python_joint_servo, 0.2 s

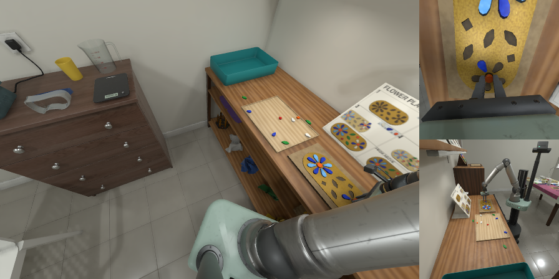R joints 46 24 -4 118 2 38 -107, 332 -334 39, 0 -1 -100, 83 -56 0, 18. Torso joints 420. Base. Camera -1 177 640, 52 21 -82, 38 -93 0
arm.servo_j([0.797, 0.424, -0.062, 2.051, 0.034, 0.665, -1.862])
arm.gripper.move(0.018)
torso.move(0.420)
base.move(0.000, 0.000, 0.000)

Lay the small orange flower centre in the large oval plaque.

arm.servo_j([0.798, 0.435, -0.061, 2.054, 0.035, 0.651, -1.862])
arm.gripper.move(0.014)
